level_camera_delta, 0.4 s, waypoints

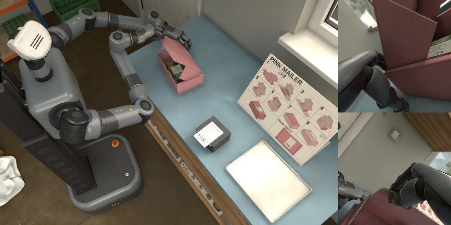R -118 1042 1049, 59 76 26, 70 -65 31, 0, tips 17 38 125, 24 54 126, 6 55 126, -13 40 67. L -19 1236 1150, 38 90 -20, -80 43 41, 81, tips 17 2 124, 28 -96 125, 6 -95 124, -13 -40 66. Base. Camera 1288, -6 86 51, 100 7 0

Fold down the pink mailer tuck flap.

R505497502509499480499t504531484i499485492m500483490r500500496 L500500500500500500499t500499500i500501500m500500500r500499499 B500500500
